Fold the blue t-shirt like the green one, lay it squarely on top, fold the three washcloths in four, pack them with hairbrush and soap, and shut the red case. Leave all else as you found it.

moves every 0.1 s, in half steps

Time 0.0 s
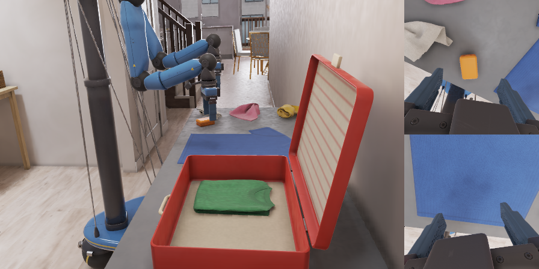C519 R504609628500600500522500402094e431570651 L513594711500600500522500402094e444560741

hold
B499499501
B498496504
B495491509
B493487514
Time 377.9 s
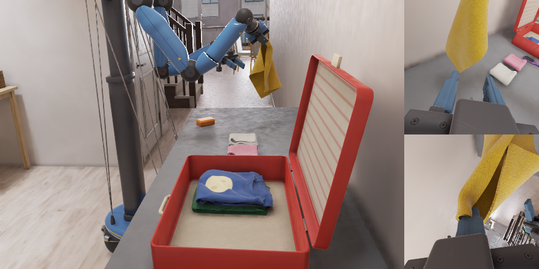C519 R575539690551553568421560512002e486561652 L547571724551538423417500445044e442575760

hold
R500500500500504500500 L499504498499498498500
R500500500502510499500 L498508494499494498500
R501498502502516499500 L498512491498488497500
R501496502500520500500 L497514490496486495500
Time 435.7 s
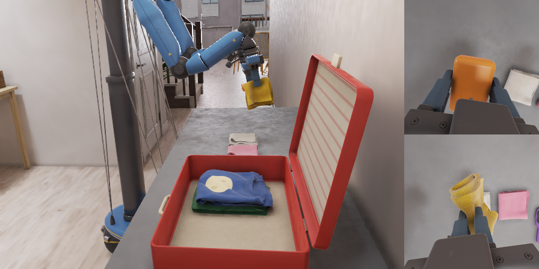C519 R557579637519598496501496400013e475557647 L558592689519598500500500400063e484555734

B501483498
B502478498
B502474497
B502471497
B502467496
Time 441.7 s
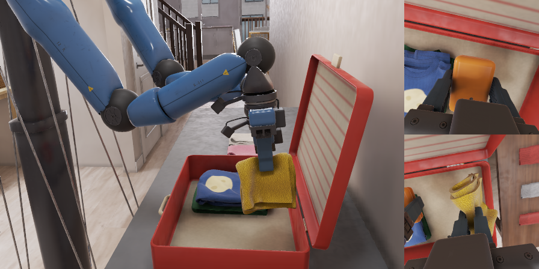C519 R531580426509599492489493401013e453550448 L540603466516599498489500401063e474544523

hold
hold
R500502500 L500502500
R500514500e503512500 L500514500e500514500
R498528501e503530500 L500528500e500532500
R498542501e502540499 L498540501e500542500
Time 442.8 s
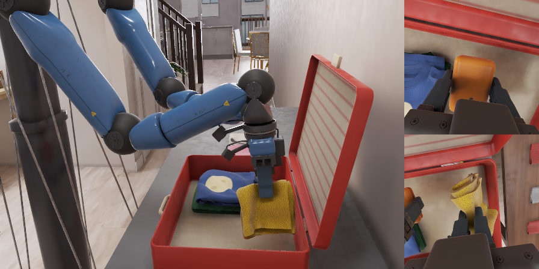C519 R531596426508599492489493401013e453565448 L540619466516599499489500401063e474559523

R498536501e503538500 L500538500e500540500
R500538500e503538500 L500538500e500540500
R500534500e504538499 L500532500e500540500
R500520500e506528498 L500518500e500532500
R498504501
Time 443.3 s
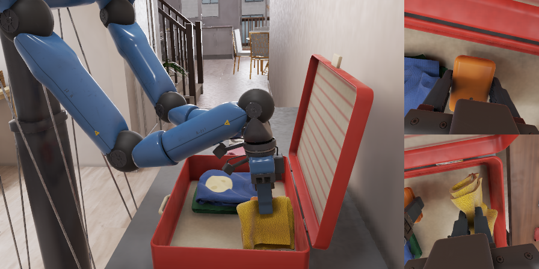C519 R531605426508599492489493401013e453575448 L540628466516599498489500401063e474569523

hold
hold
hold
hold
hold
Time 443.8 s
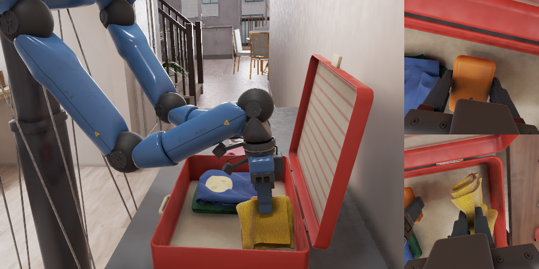C519 R531605426509599492489493401013e453575448 L540628466516599498489500401063e474569523

hold
hold
hold
L498500501
L500510500
L500522500
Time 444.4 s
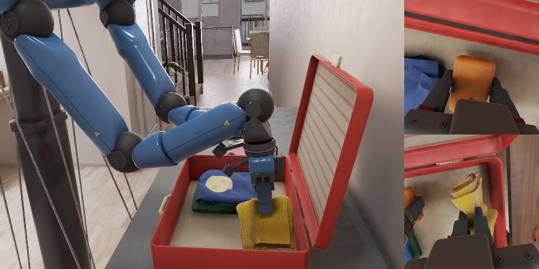C519 R531605426509599492489493401013e453575448 L540630466516599499489500401063e474569523

L500526500500498500500
L500524500
L499524498
L499522498
L500512500
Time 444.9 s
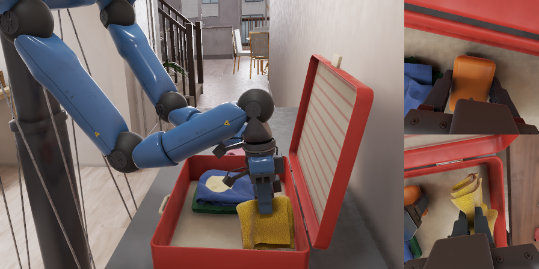C519 R531605426509599492489493401013e453575448 L540637466516599499490500401063e474568522

hold
L498500501
hold
hold
L500502500498500501500
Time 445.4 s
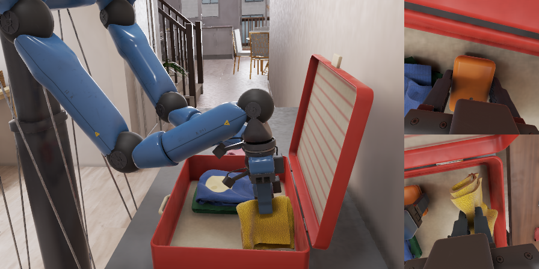C519 R531605426509599492489493401013e453575448 L540637466515599499490500401063e474569522

L500506500
L500508500
L499508498
L499506498
L498506501
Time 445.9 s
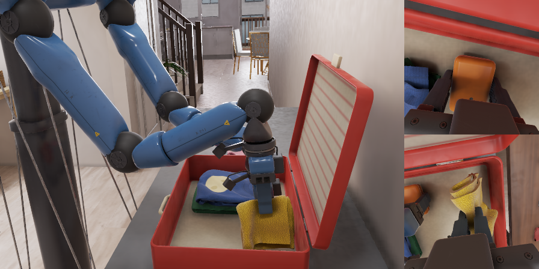C519 R531605426509599492489493401013e453575448 L540639465515599498490500401063e475568522

L498510501
L500500500
hold
L500500500
hold
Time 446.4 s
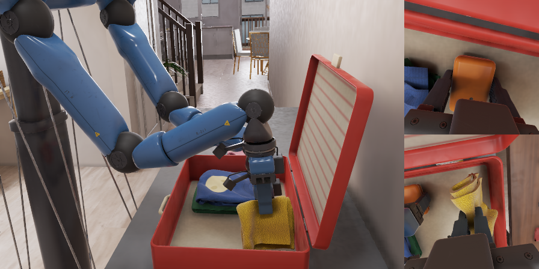C519 R531605426508599492489493401013e453575448 L540639465515599498490499401063e475568522

hold
hold
hold
L500500500500500500510
hold
L498500501
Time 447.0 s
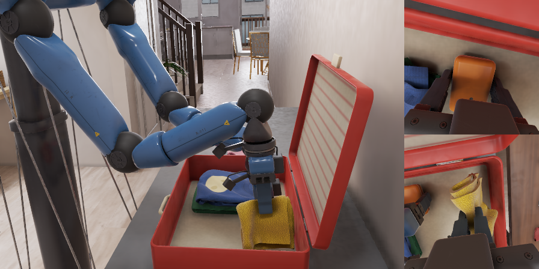C519 R531605426509599492489493401013e453575448 L540639465515599498490499401073e475568522

hold
hold
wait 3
L500482500
L500464500
L500450500502502499500
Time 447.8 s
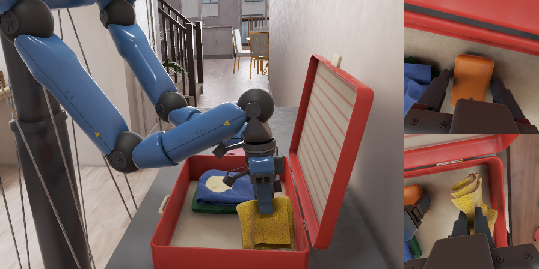C519 R531605426509599492489493401013e453575448 L540635465515599498490499401073e474569522

L500440503
L498438504
L496442508499500498500
L493446520500500497500
L488450534500500497500
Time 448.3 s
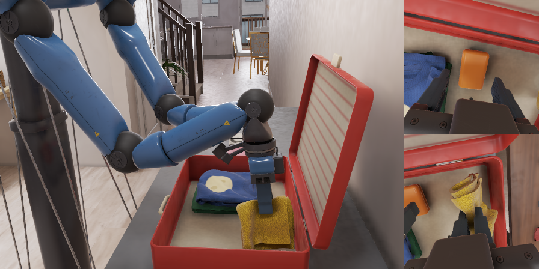C519 R531605426509599492489493401013e453575448 L539619468517599498489500401073e472571524

L483452545500502497500
L479456553500502497500
L481468549
L486480538
L493490520
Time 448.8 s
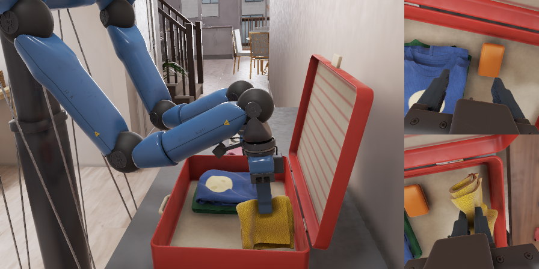C519 R531605426509599492489493401013e453575448 L534609480519598497488500401073e467577532

hold
hold
R500506500497500502500 L494498512500500497479
R500512500494500502500 L486494525
R500516497490502503500 L479494543500500497500
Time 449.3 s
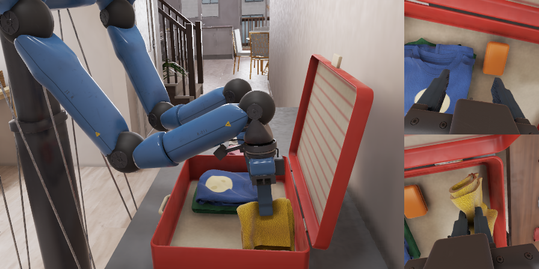C519 R531606426508599490489491401013e453575449 L533608483520598498488500401073e465579534

R500522497486502505500 L476492552499498496500
R500524497485502506500 L476492558499498496500
R500524497486502505500 L476494558499500496500
R500522497488500507500 L476496558500500497500
R500522497488500507500 L476498558500500497500
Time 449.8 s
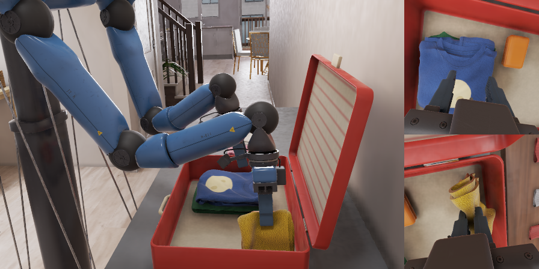C519 R531613425502598478489478403013e454575451 L526606499524597497489500401052e456586545

R501520502486500505500 L478500558500500497500
R499520506487500502500 L478500558500500497500
R500518510487500502500 L477500559
R502518513485500503500 L478500561500500497500
R502518516486502505500 L479500560
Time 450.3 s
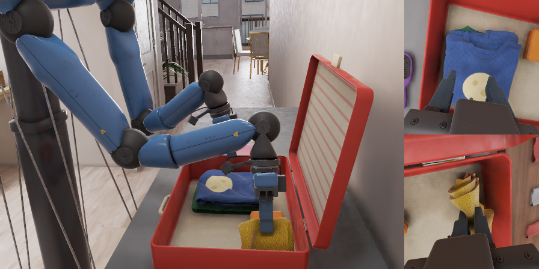C519 R532619427498594466490466407013e454575455 L520606516527596497488500401052e446589555

R502518516488500504500 L478500558
R502520516490500503500 L478500558502498499500
R499522516491500502500 L477502559500498497500
R500522517493500500500 L476502562500500497500
R501522519494500499500 L476504562
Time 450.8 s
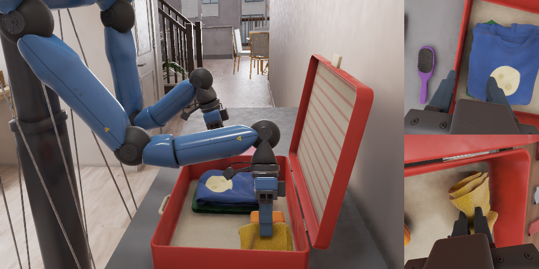C519 R532625432496590458490457410013e455575459 L514606532529596497489500401052e435591563

R503522520496500501500 L477506559
R503522520496500501500 L478508558
R503520520494500499500 L480508557
R501520522496500501500 L482512553
R502518523 L484520549502500503500
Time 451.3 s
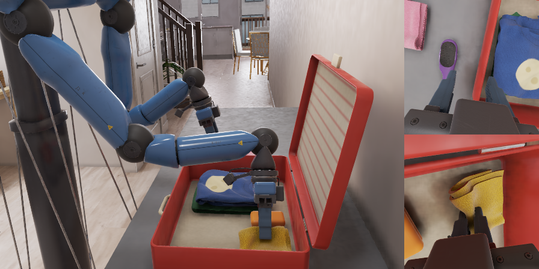C519 R533631437495589454491454412013e456574462 L508609548529596497489500401052e423591566

R502516523 L486530548502500509500
R502516523 L488542544502500509500
R504516522 L490550540502500509500
R503512518 L491544532502500509500
R501508514 L494534522502498506500
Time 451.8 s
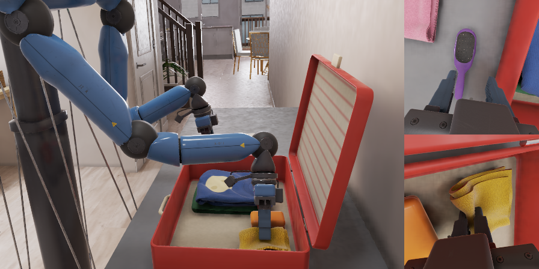C519 R534636443495589454491453412013e458573464 L505620560521598497488500401052e418590565

L497518510
hold
L500498500
R500500500
hold
hold
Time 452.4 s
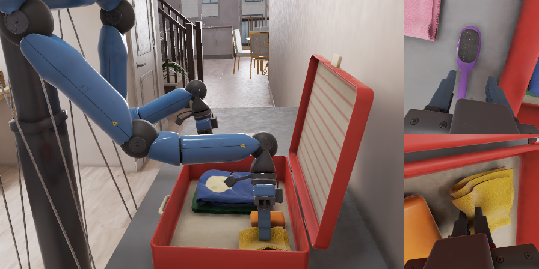C519 R534636444495589454491454412013e458573465 L504622561520598498489500401052e417590565

R500500500509500498529
R498500501520500497500
R498500504523500498500
R500498507523500498500
R503492510522500496500
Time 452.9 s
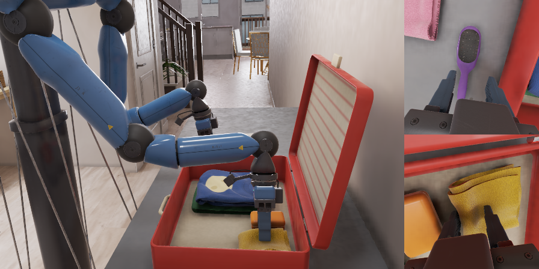C519 R534636446497596471490471405042e456574462 L504622561520598498489500401052e417590565

R501488512519500496500
R500484510515498497500
R500482507512500496500
R501478504509500496500
R498472501508500494500
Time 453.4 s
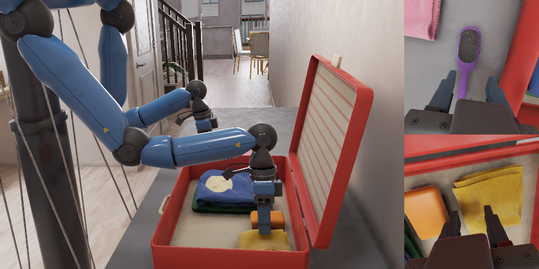C519 R534631448502599483489484402042e454576459 L504622561520598498489500401052e417590565

R496462491507500490500
R490450480506500488500
R487444475505498486500
R487444475504498485500
R488444474504500485500
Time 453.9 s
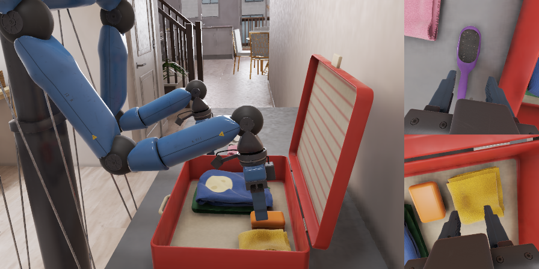C519 R531616442515598489489490401042e447580456 L504622561520598498489500401052e417590565

R489450478504500485500
R493470488
hold
R502498499
hold
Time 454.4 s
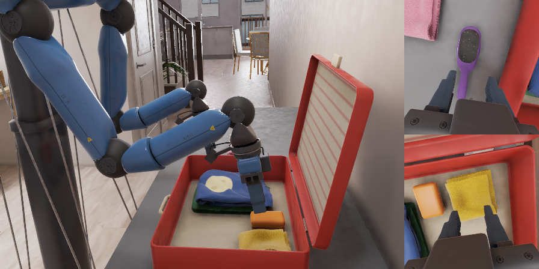C519 R530611440520598490488492401042e444581455 L504622561520598498489500401052e417590565

L498500501500500500494
L492508503500500503500
L488516507
L481526511501498504500
L478536514500498507500
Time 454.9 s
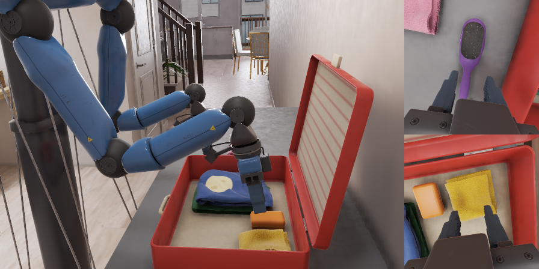C519 R530611440520598490488492401042e444581455 L501627563517599498490500401046e415589564

L480542510500498510500
L483542507502496509500
L486542505502498506500
L490540503499500506500
L494534502501500504500
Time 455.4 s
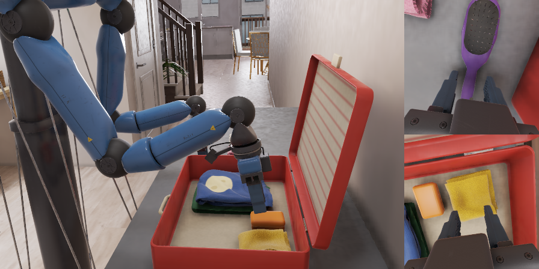C519 R530611440520598490488492401042e444581455 L497639565509600499491500400046e412589564

L497524500
L499512498501500502500
hold
hold
hold
L500500500497500500493
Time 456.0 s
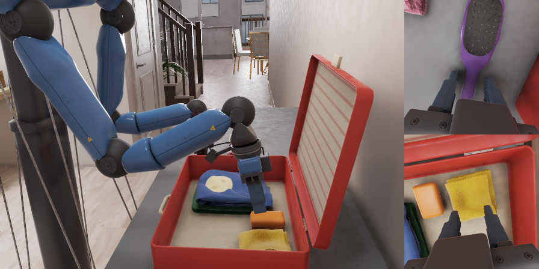C519 R530611440520598490488492401042e444581455 L497641565508600500491500400046e413589564

hold
L500500500500500500500
hold
hold
L498498501500500500493
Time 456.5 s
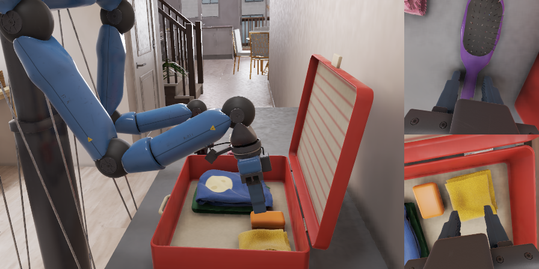C519 R530611440520598490488492401042e444581455 L497641565509600499491500400039e413589564

hold
L500500500500500500493
hold
L500500500500500500493
hold
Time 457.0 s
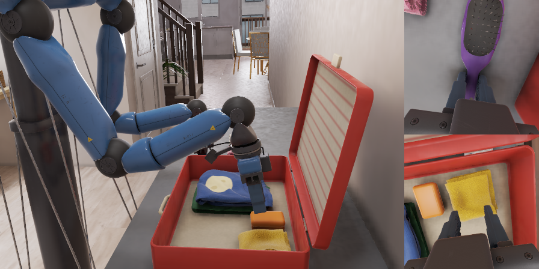C519 R530611440520598490488492401042e444581455 L497641565509600499491500400021e413589564

L500500500500500500493
hold
hold
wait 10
R499500496 L503478500500500497500
R497498492502500499500 L506456498500500493500
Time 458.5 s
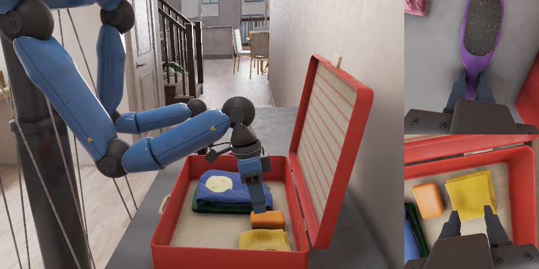C519 R530611439520598490488492401042e444581455 L497639565509600499491500400021e412589564

R496496488 L509436496499498488500
R495496484502502499500 L513422491499498486500
R493496480 L518424487501500484500
R492496479500500497500 L521434482499500486500
R493494478500502497500 L528442467498500487500
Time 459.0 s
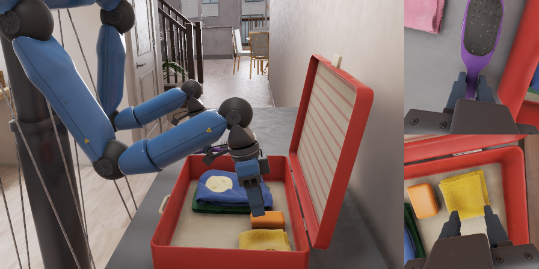C519 R528610435521597491487494401042e443582453 L502620562522597499492500400021e413589565

R493494478502502499500 L534446452499502488500
R493496473502502499500 L538450437500502490500
R491496472502502499500 L537458426498502491500
R493494473 L528470420498502491500
R492494476502500499500 L516480421498502491500
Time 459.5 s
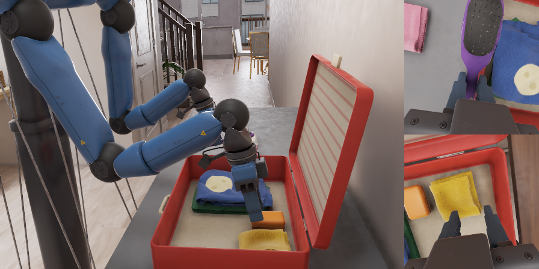C519 R526608428522597492485495401042e442582450 L511608544532595498491501400021e426591566

R492494476502502496500 L506490424
R491494477 L497498425
R492496479 L492502422498500501500
R493496478502500499500 L492504419
R493496478502502499500 L493504416500500503500
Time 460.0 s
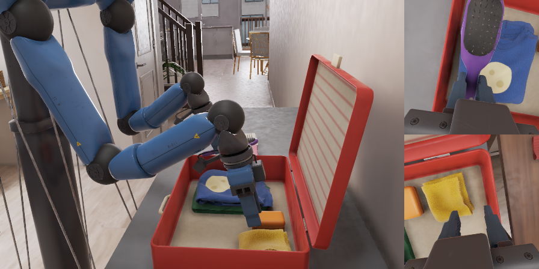C519 R524607421524597493485497401042e441582448 L511607522533594498491501400021e434591563

R493496478502502499500 L492504414
R495494479 L492504414
R495494479500502497500 L491506417498500501500
R493496480 L491508420
R494496482502500499500 L490508423500502503500
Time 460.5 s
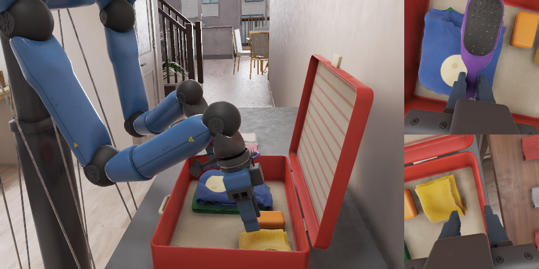C519 R523606415526596494483498401042e440582446 L508609498532595498491501400021e442590552

R494496482 L485512422500502507500
R494496482502502499500 L477520422498500511500
R494496482 L469532424499500513500
R495496484 L462540428501502514500
R496496488 L462546441501502514500
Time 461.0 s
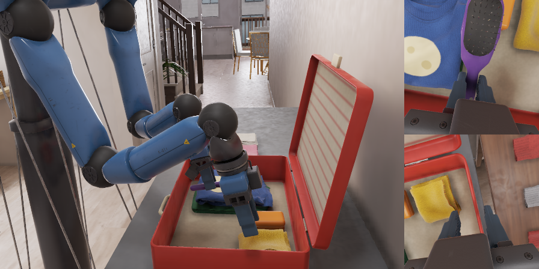C519 R521605410527596495482500402042e440582443 L501617477522598499490501400021e447587540

R497496492502502499500 L466552458499500513500
R499498496 L475564476499500513500
L484568489499500513500
L490560497500500510500
L496546501500500507500
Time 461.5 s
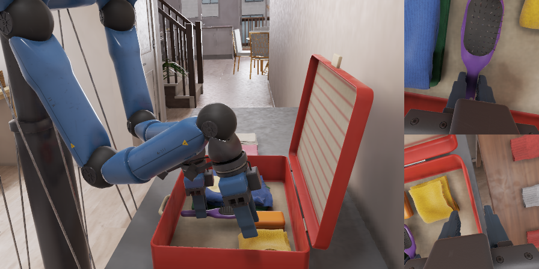C519 R521605409527596495481501402042e440582443 L495634470510599500490501400021e448586538

L498526501
hold
hold
hold
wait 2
L500502500
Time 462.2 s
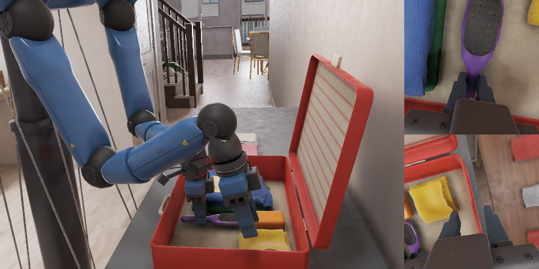C519 R521605409527596495481501402042e440582443 L495637470509600500490500400021e448586538

L497508500499502498500
L497510500
L500508500
L500506500
L500506500
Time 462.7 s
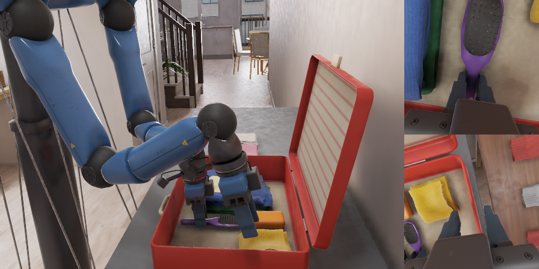C519 R521605409527596495481501402042e440582443 L494639470509600499489500401021e447586538

L500506500
L500504500
hold
L500500500
hold
hold
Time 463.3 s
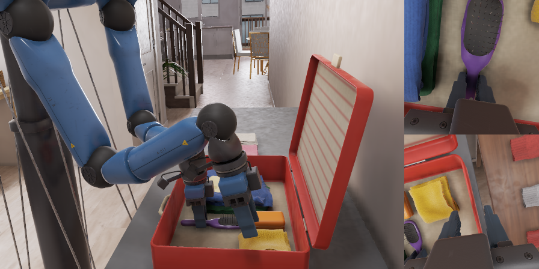C519 R521605409527596495481501402042e440582443 L495640470509600499489500401021e447586538

hold
hold
hold
L498500501500500500521
hold
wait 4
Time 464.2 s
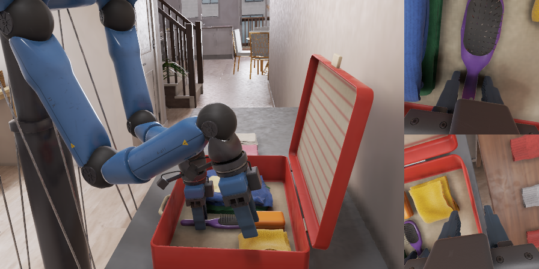C519 R521605409527596495481501402042e440582443 L494640470509600499489500401042e447586539

hold
hold
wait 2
R498500504500500500514 L501480502499500498514
R497500510 L503458500
R497500520498502501500 L504440502499500496500
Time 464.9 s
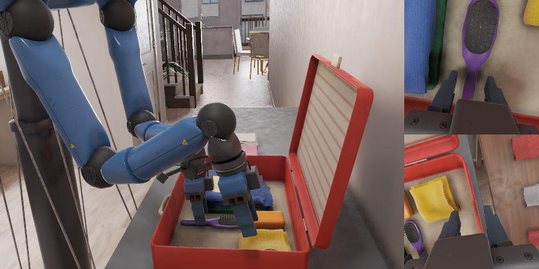C519 R521605410527596495481500402047e439582443 L495634470510599498489499401055e447586539

R494502529 L506430505500502493500
R492502540497502500500 L515430514497504490500
R490502550496504501500 L525434524496504488500
R489504563497504502500 L538440539496504488500
R488504571497504502500 L547448550496506488500
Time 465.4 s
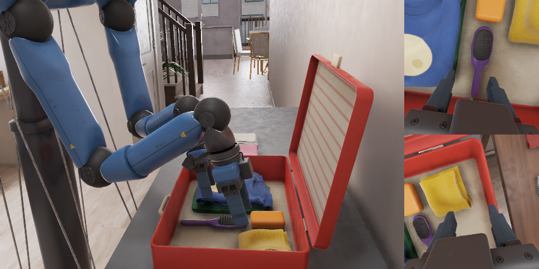C519 R518606424526596491478497403056e436585450 L502615477521598494485497401056e447587541

R487506574496504501500 L550460555496506488500
R487506574496504501500 L549472553496508491500
R485506573497504502500 L546482548495508496500
R486506575497504502500 L542486546494510499500
R487506577497504502500 L541492549494510502500
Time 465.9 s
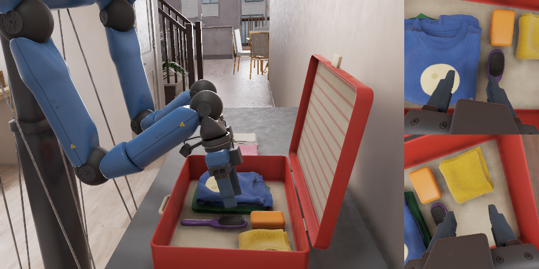C519 R514608445524596486474492404056e430587458 L515609491524596487477493403056e448588548

R486504575497504502500 L541494549495510504500
R488504561497504502500 L534496539497508502500
R492504543 L525498527498506501500
R495502524 L512500513
R498500507500500500500 L501500502500500500500
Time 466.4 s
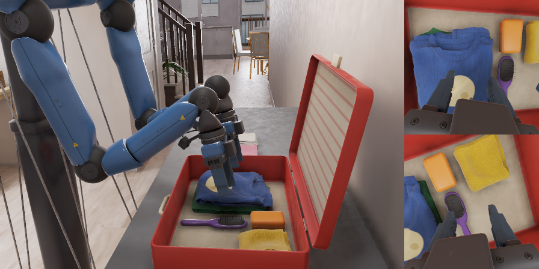C519 R512608458522596483472490405056e428588462 L522609499522596483471490405056e451588550

hold
hold
hold
B500503501
B500509501
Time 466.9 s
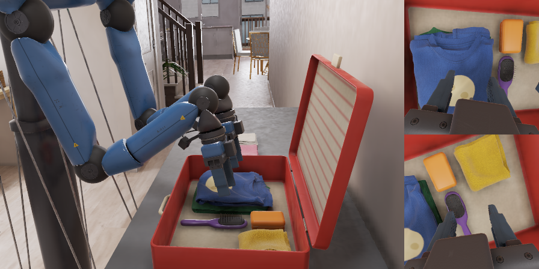C519 R512609458522596483472490405056e428588462 L522609500522596484472490405056e451588551

B499515502
B499521503
B498528505
R501498504 B498533506
L501498504 B498537506
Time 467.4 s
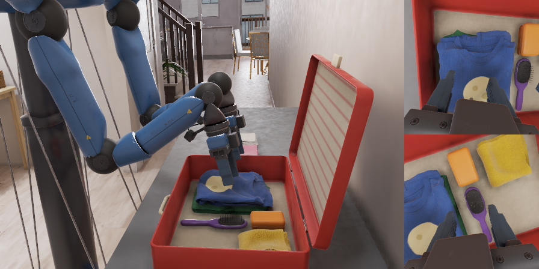C519 R516608475522596484474490404056e431588475 L525609516522596484473490404056e453588564

B498542506
B497546507
B497550508
B497553509
L500500503 B497556509
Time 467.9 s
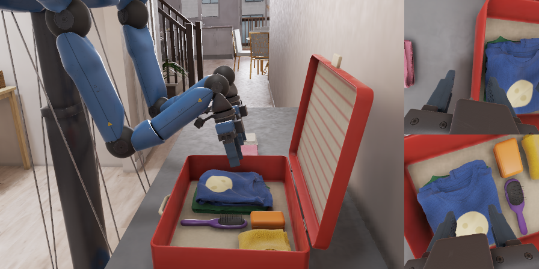C519 R523608505523596484476490403056e438588503 L531608547523596485476490403056e457588592

B496558510
B496559510
B496560510
B497560510
B497559510
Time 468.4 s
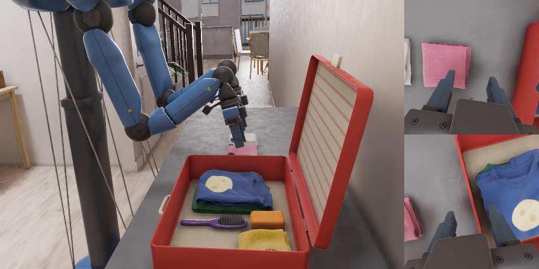C519 R530608543524596485480490402056e445588537 L536608585523596485480490403056e460588627

B496558509
B496557509
B497555509
B497552508
B497548508
